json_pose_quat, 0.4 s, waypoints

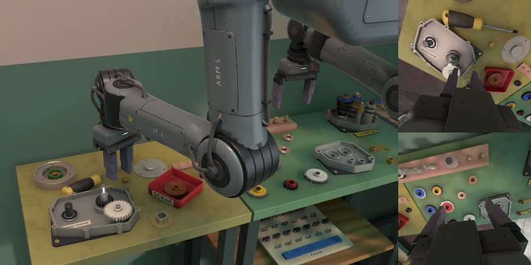R 429 -221 156, 0 0 -100, 0 -100 0, 94. L 326 311 106, 0 0 -100, 42 -91 0, 32. Base. Camera -480 511 682, 78 -38 -50, -41 -91 5
{"right": {"position": [0.429, -0.221, 0.156], "rotation": [0.000, 1.000, 0.000, 0.000], "gripper": 0.094}, "left": {"position": [0.326, 0.311, 0.106], "rotation": [0.002, 0.977, 0.214, 0.001], "gripper": 0.032}, "base": [0.000, 0.000, 0.000]}

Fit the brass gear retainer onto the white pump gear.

{"right": {"position": [0.428, -0.221, 0.156]}, "left": {"position": [0.405, 0.279, 0.079], "rotation": [0.001, 0.977, 0.214, 0.003], "gripper": 0.028}, "base": [0.000, 0.001, 0.000]}
